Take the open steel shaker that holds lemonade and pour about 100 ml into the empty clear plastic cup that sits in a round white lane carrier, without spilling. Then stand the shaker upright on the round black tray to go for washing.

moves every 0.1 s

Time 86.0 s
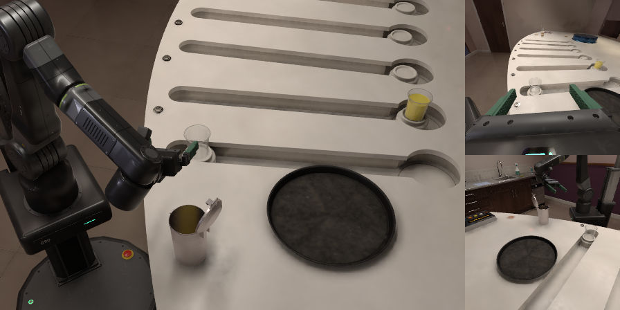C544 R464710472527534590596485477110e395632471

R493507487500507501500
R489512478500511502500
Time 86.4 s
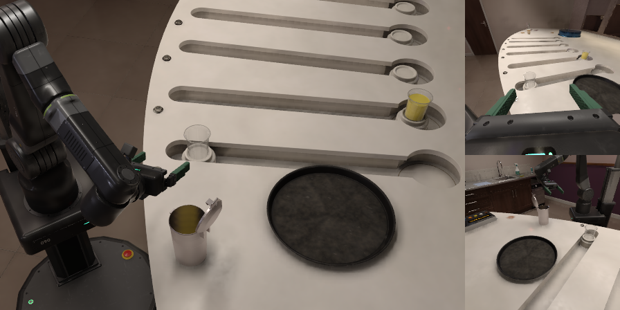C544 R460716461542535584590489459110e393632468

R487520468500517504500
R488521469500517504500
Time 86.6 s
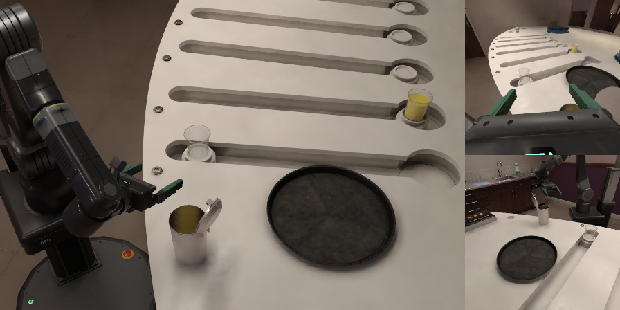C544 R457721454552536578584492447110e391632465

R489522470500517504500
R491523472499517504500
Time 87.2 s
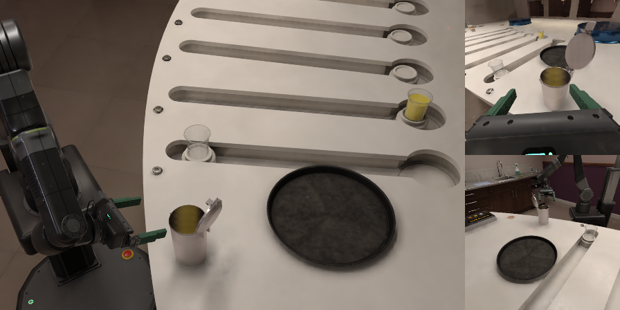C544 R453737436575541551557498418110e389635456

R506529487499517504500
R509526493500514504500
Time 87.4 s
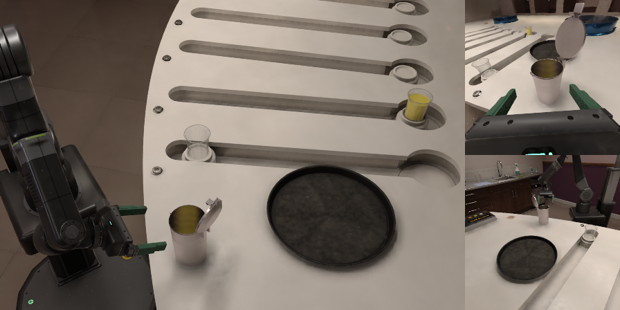C544 R455744434580544542547499412110e390636453

R509519498500511503500
R506511501499506501500
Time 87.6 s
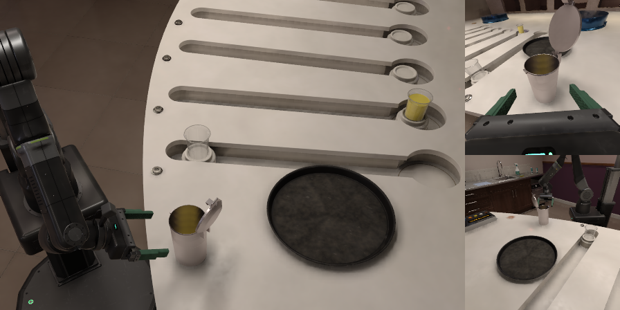C544 R457748433582545536540500409110e392637452

R502504501499502500500
hold
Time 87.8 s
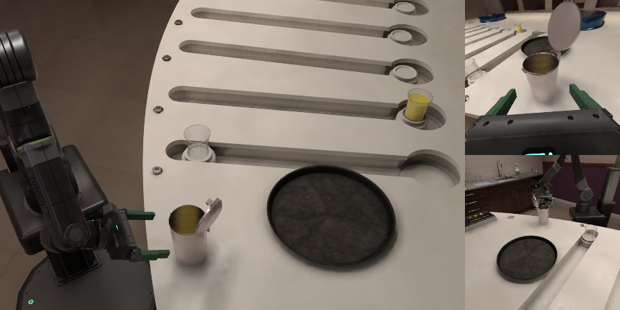C544 R458748433582545535540500408110e392637451

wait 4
R500499502
hold
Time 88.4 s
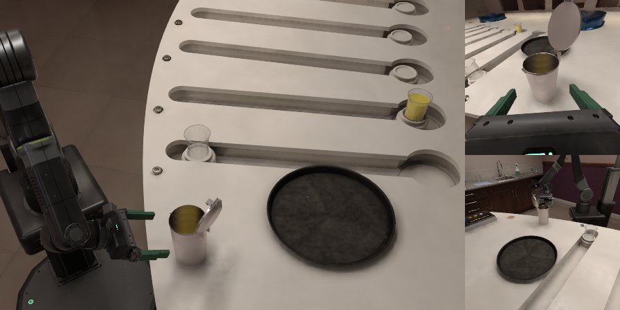C544 R458748433582545535540500408110e392637452

hold
hold
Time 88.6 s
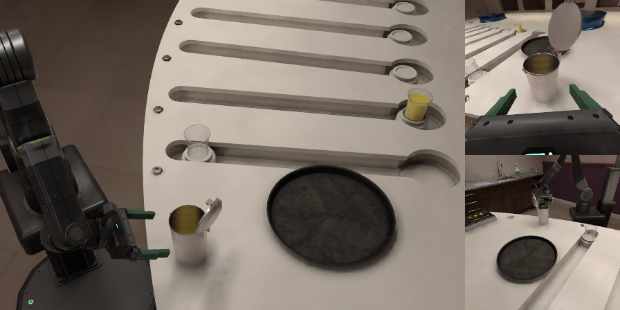C544 R458748434582545535540500408110e392637452

R508507504
R518515508
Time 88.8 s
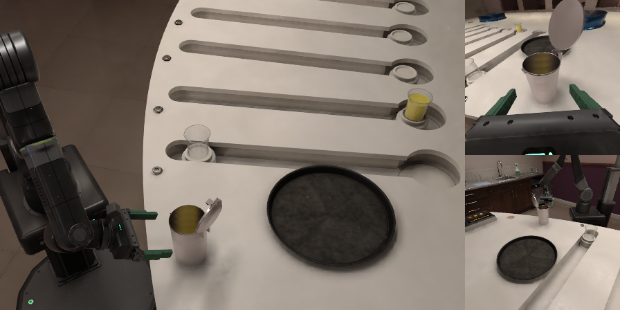C544 R460750435582545535540500408110e394638451

R528520512
R533521514
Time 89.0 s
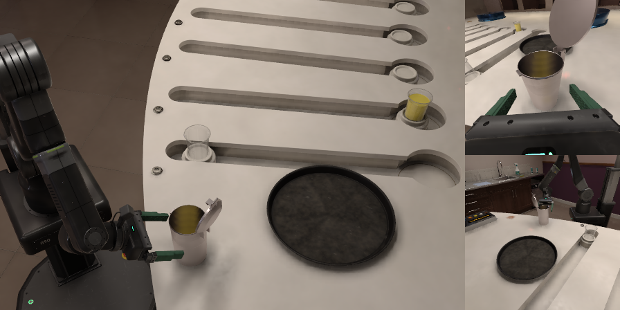C544 R467755438582545535540500408110e399640448

R529518513
R521512510
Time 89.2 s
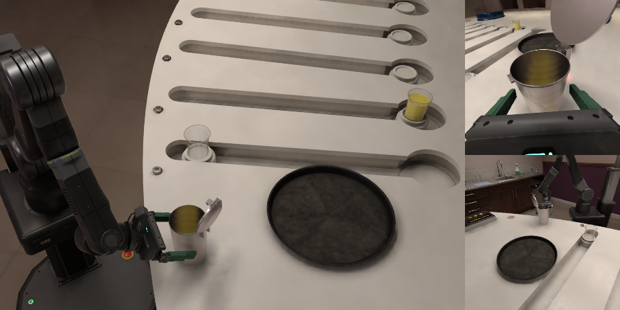C544 R473759440582545536540500408110e405643446

R513507506
R508504504
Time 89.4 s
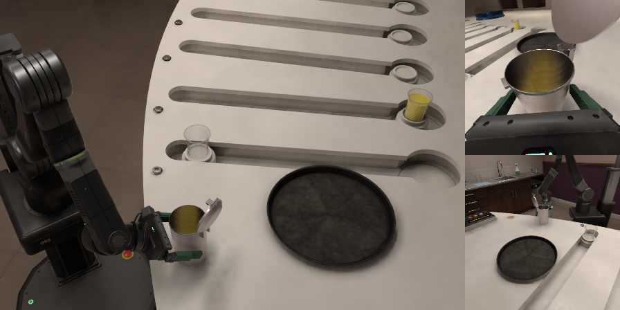C544 R476761441582545535540500408110e408645446

hold
R500500501
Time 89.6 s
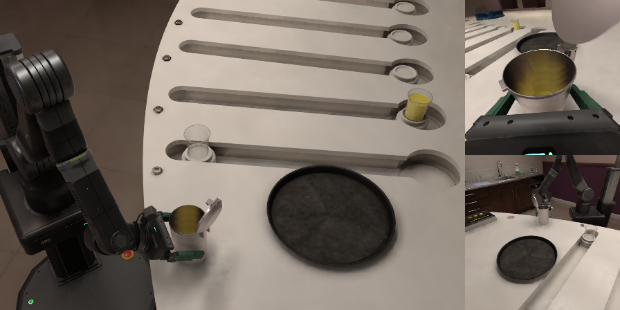C544 R477761442582545535540500408110e409645446

R499499501500500500460
R499499501500500500460
R499499501500500500460
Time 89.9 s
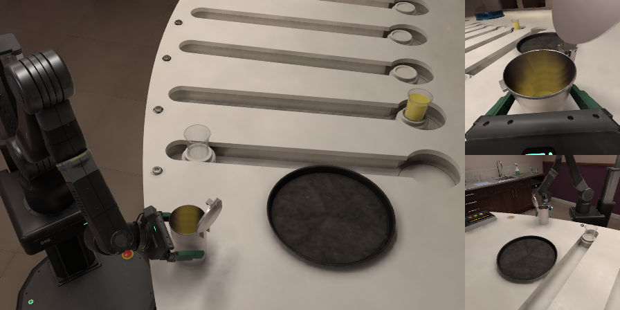C544 R477761442582545535540500408104e409645446

R499500500500500500460
R499500501500500500460
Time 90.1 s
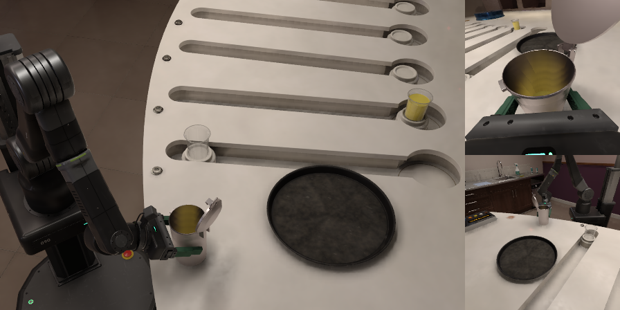C544 R477761442582545536540500408086e409645446

R499500501500500500490
R499500501500500500490
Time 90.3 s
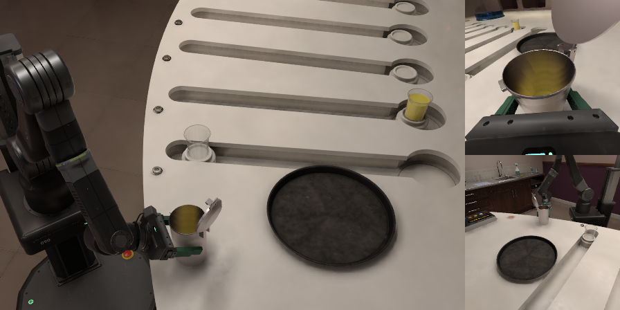C544 R477761442582545536540500408086e409645446

R499500501500500500490
hold
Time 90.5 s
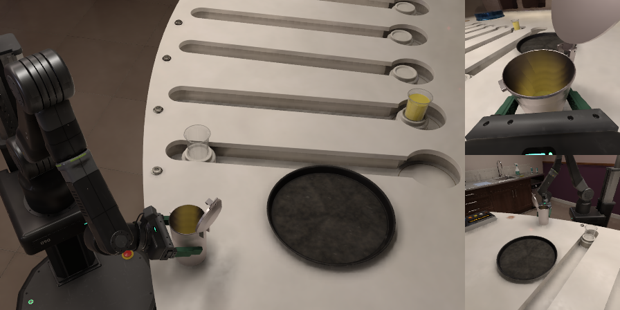C544 R477761442582545535540500408086e409645446

hold
hold
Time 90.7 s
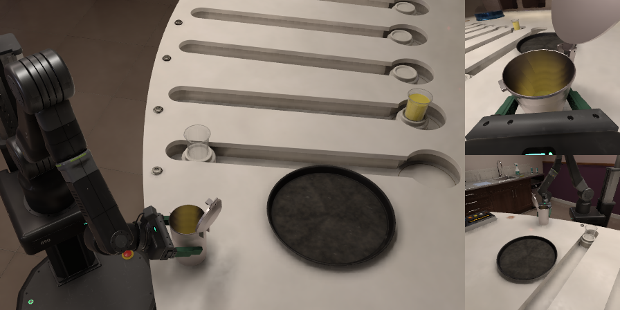C544 R477761442582545535540500408086e409645446

hold
hold
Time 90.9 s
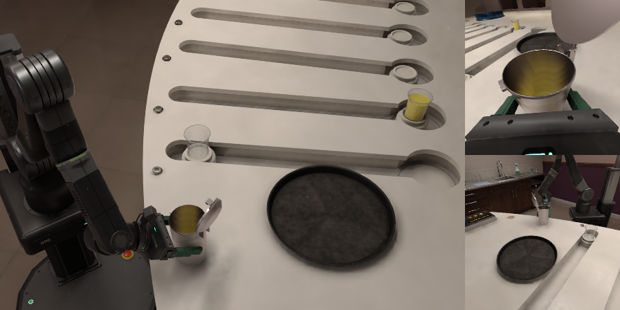C544 R477761442582545535540500408086e409645446

R501489505500499500500
R503478512500497500500
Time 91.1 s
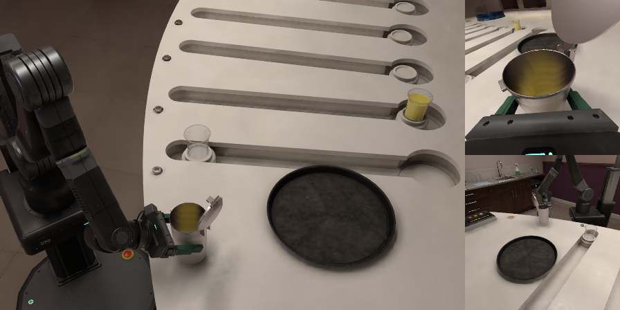C544 R477758443581546537541500409086e408644447

R508473526499492499500
R511475538498487499500
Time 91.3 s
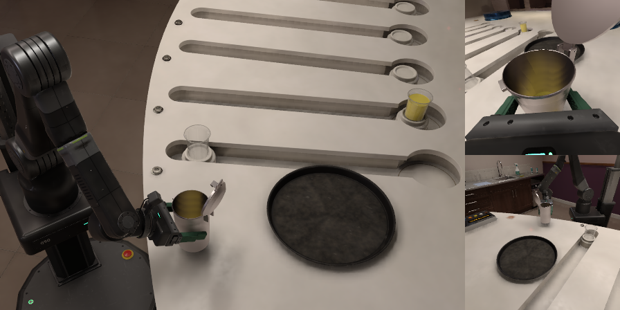C544 R479752450578546542548499412086e406641453

R513481541494486498500
R512488538490487496500
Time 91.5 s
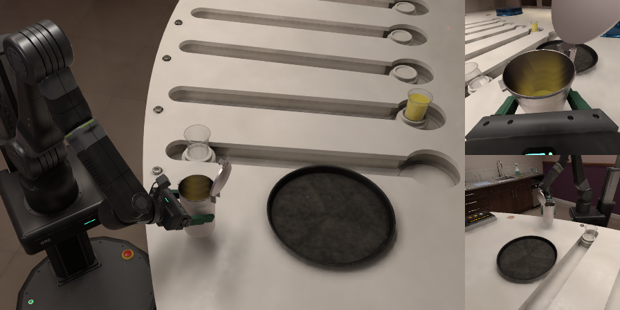C544 R482749459574547548557493418086e406638460

R511492536488488494500
R510494534487489493500
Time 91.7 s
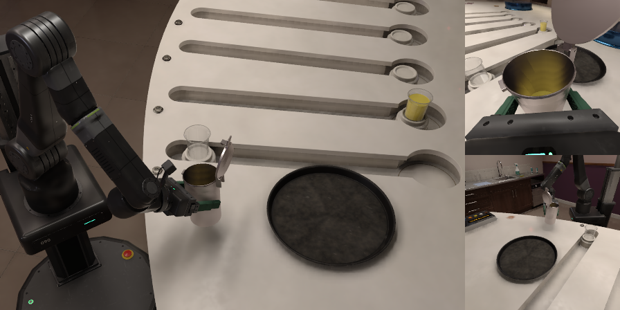C544 R485748467572549550563483425086e406637465

R510495535487490493500
R510496536488491493500
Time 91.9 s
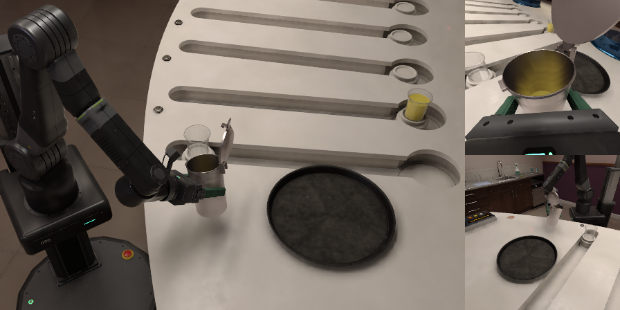C544 R487747475571550550568472432086e406636469

R510497536488490492500
R510498536488490492500
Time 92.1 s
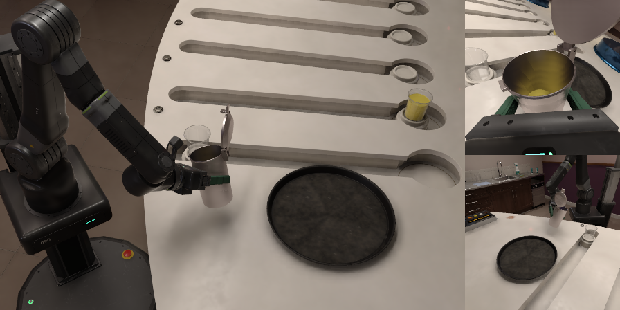C544 R490747483570550551571462441086e407635473

R510498537488490491500
R509498537489490491500
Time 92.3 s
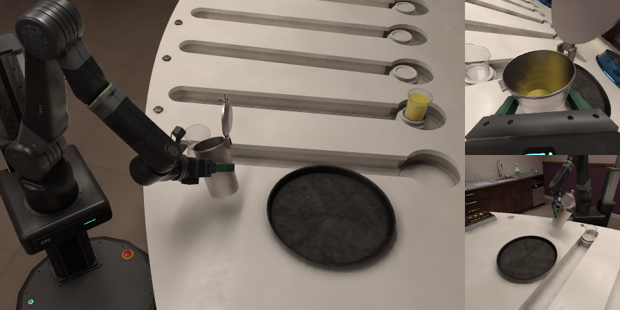C544 R493747492570550551572451450086e408635477

R508499536490490491500
R508500535490490490500
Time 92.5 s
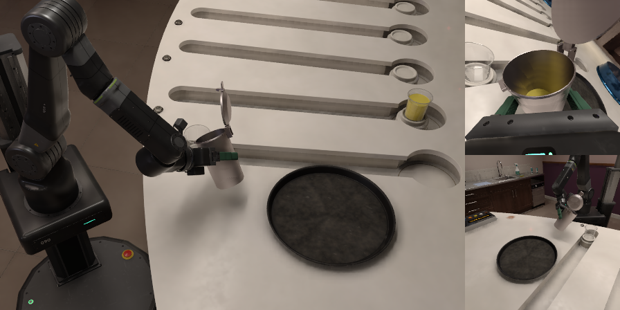C544 R495747500569550552572443460086e409635480

R507501534490491489500
R506501533490491489500
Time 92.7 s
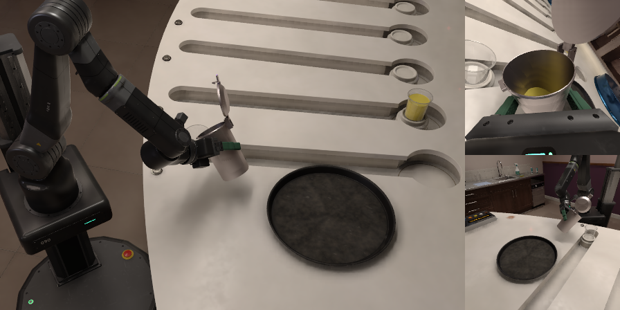C544 R496748508570548553569434470086e411636482

R504501531491490489500
R503502529491490488500
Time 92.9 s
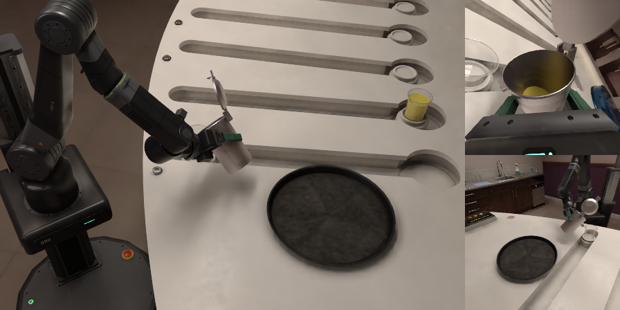C544 R498748515569546555565426480086e413637484

R501502526491490488500
R500502524492491488500
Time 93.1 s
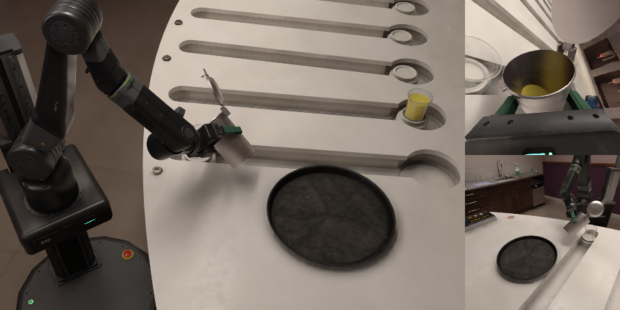C544 R498749520569544557558419491086e416638486

R498501520494493489500
R497502516495496490500
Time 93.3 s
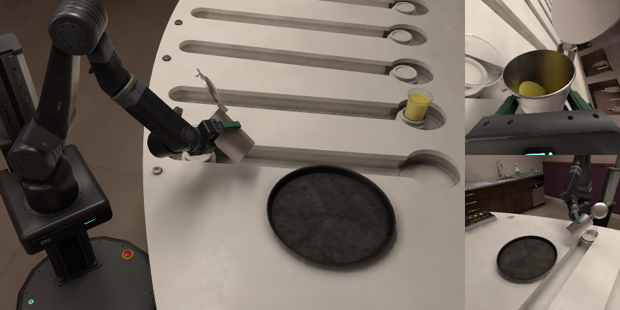C544 R498750525570541558552415497086e419639487

R494502513496498493500
R493502510498499496500
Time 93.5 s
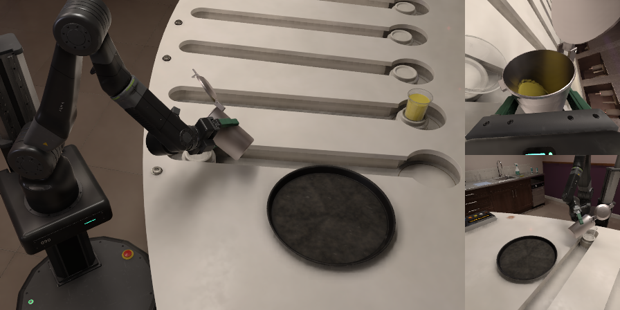C544 R497751528572539558548412500086e420640488

R495500505499499498500
hold
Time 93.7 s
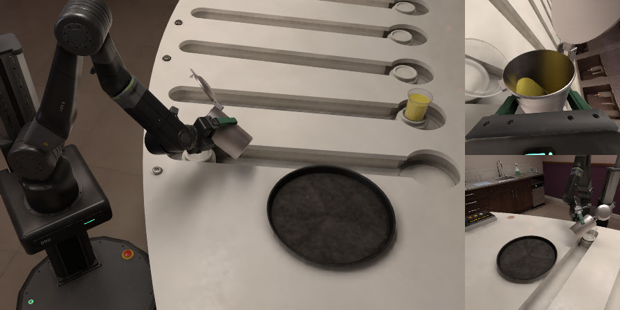C544 R496751528571539558547412501086e421640488

hold
hold
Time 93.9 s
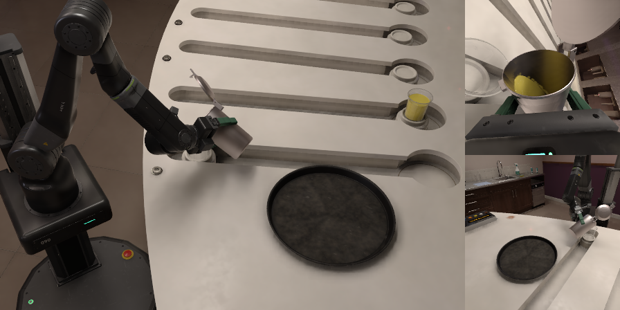C544 R496751528571539558547412501086e421640488

hold
R498499499
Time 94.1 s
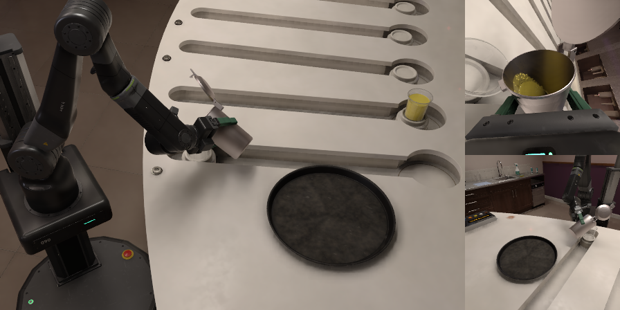C544 R496751528571539558547412501086e421640488

R498499498
hold
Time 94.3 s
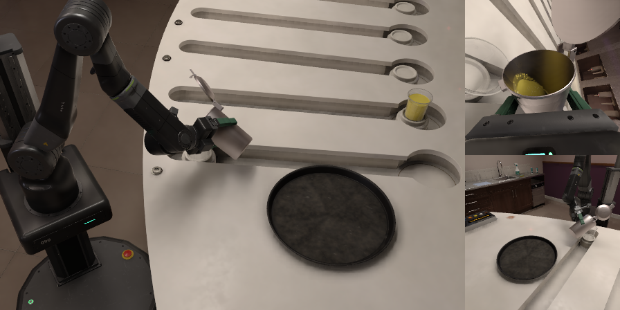C544 R496751528571539558547412501086e421640488

hold
hold
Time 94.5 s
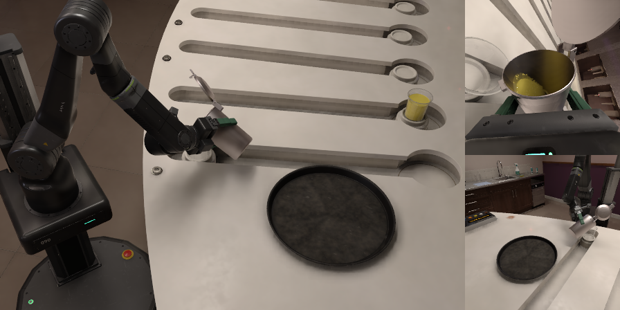C544 R496751528571539558547412501086e421640488

hold
hold
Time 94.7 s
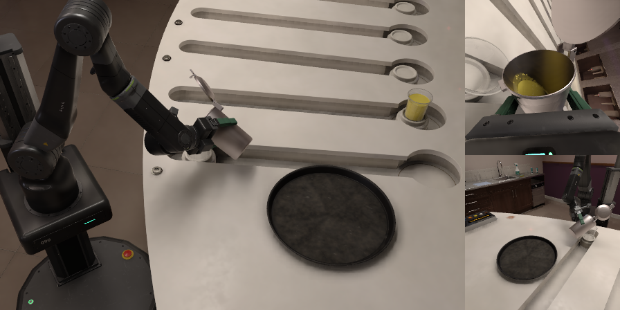C544 R496751528571539558547412501086e421640488

hold
hold
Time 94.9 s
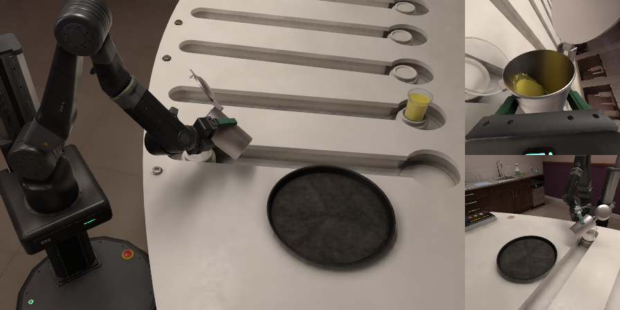C544 R496751528571539558547412501086e421640488

hold
hold
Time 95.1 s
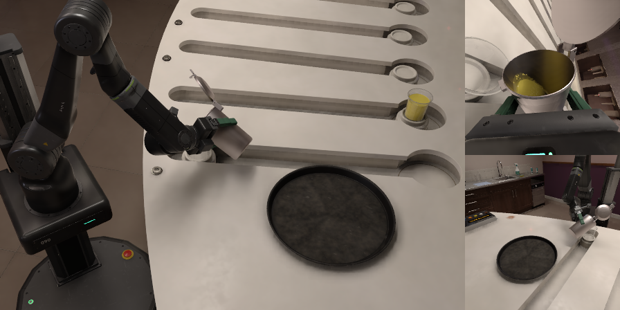C544 R496751528571539558547412501086e421640488

hold
R498498499499500496500
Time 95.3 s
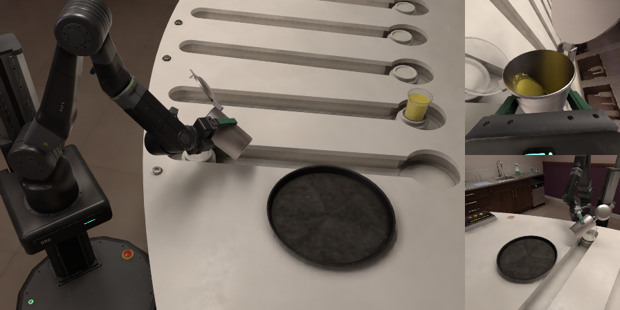C544 R496751528572538558546411501086e421640488

R498497498497500494500
R498497497497500494500
